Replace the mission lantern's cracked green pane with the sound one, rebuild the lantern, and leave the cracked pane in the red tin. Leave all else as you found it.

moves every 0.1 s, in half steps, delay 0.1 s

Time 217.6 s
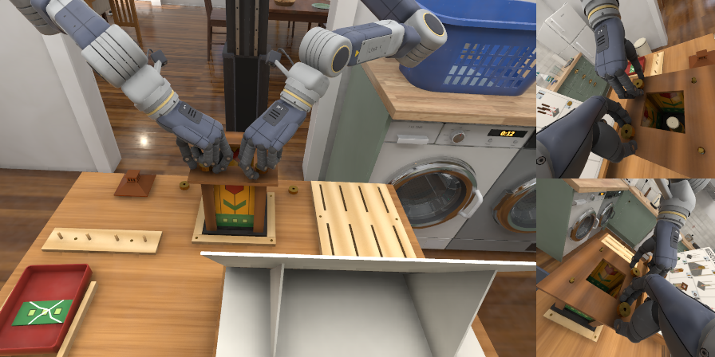C541 R473597368500600500599500514031t515523624i524570625m506570625r490541565l479540559e395541417 L501597368500600500567500575031t515476625i523430625m506430625r490460566l479461560e583553431

R500500503500406500500t500504500i500496500m500495500e579472443 L499500502500406500500t500494500i500505500m500505500
R500500503500398500500 L500500500501398498500
R499498502500394500500t500504500m500495500 L500500503500392497500t500495500i500505500m500505500
R499498502499392502500t500503500i500496500m500496500e622462457 L500500503500390497500t500497499i500501500m501500500e408518462
R499498502499448502500t500500501m500500501 L500500503500448497500t502491497i500503499m500502499r500499499l500500499
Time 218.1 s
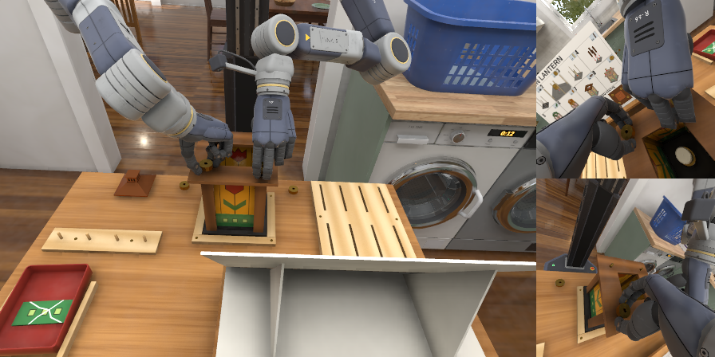C541 R473597368500600500544500590023t516527624i524565625m506565625r490540566l478539560e422533403 L501597368499600500476500597023t514472625i523435626m506435625r490460566l479461560e564564427

R499500502499538502500t500506499m500497499r500500499l501500499 L500500503500538497500t503483495i499507498m500506497r500500497l501500497
R497502503499594502500t501515496i499495498m500493497r500500497l501500497e403530535 L500500503501592498500t503477493i499509497m499509496e576482527
R497500503500608500500t502521493i498492497m499490495 L500500503501608498500r500500497l501499497
R497498503500604500500t503519494r500500497l501500497e402532555 L502500501500604500500t501479493i499510497m500508497r500500497l501500497e572454509
R500498503498596499500t504520494i499491498m499489496r500500497l501501497 L500500500500596500500t500480493
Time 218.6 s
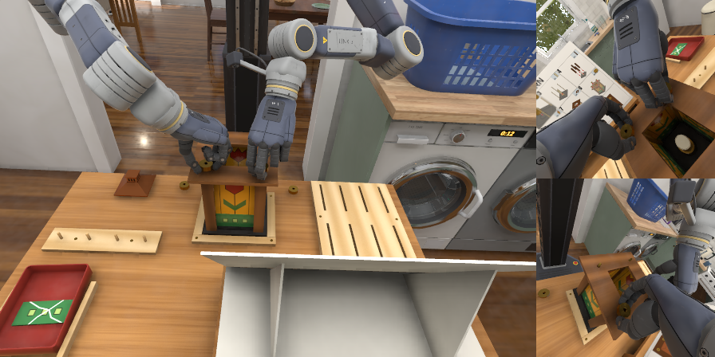C541 R473597368499600500592501540019t514530624i523564625m506564625r490540563l479539557e401539412 L501597368500600500545499589019t516470624i524436625m506436624r491460562l479461556e580557432

R500498503498590499500e433516551 L500500500500590500500r500500497l500500498
R499496502498588499500i499490497r500500497l500500498 L500498500500586503500r499500497l500500498
R500498503498584499500r500501497l500500498 L500498500500584503500
R499498504500582497500e474528538 L500498500500584500500r500499498l500499498
R500498503500582497500e496556543 L499498502500584500500
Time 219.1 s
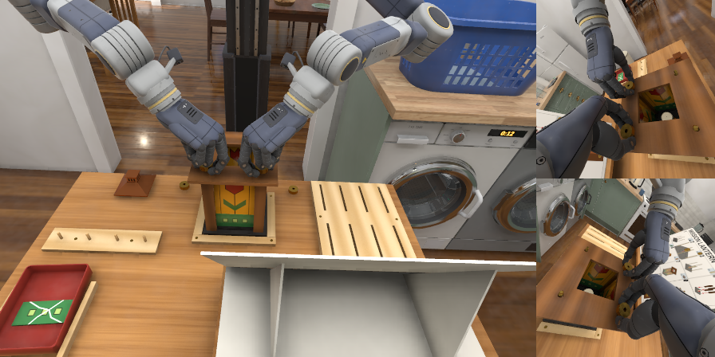C541 R473597368500600500591500459018t515530624i524563625m505563625r490540558l479540553e388544425 L501597368501600500596499528018t516469624i524436625m506436624r490460558l479461553e583546425

R500498503500584500500r500501498l500501499 L499498502502586501500
R500498503500586500500 L499498502502588501500t499480493r499499499l500499499
R500498503500590500500 L499498502502590501500
R500498503499598502500t503520493r499501499l500501499 L499498502500596500500
R500498503499606502500t502515495i498493498m500492497r500501499 L497498503500604500500t500485496i499507498m500507498r500499499l500499500e399456437
